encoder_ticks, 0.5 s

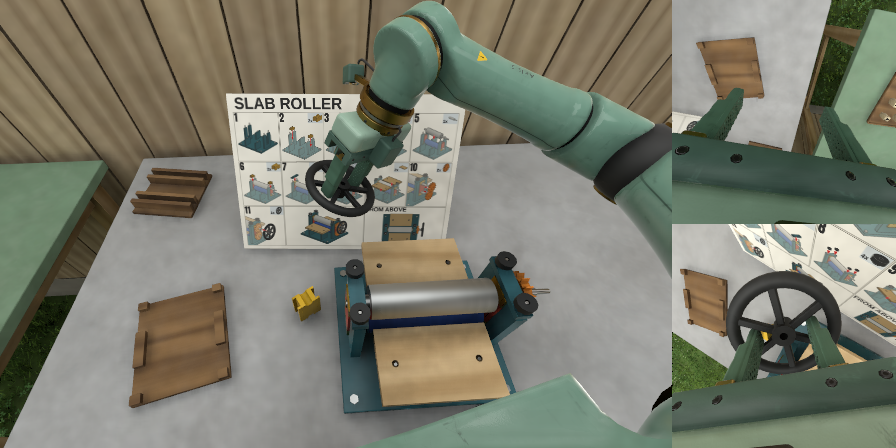R joints 74 41 -60 109 -129 106 5, 475 -127 206, 6 36 -93, 41 -86 -31, 48. L joints 110 81 -81 132 150 -128 82, 339 337 291, 3 -1 -100, 29 96 0, 85. Torso joints 322. Base. Head -16 52. Camera 144 -21 551, 59 -17 -79, -28 -96 0
2892,2520,1366,3290,575,3260,2101,48,3296,2969,1124,3549,3756,593,2977,85,322,0,0,2048,1865,2640

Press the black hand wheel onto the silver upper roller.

2526,2666,1815,3273,1017,2969,1938,9,3298,2968,1124,3550,3759,590,2979,85,322,0,0,2048,1865,2641
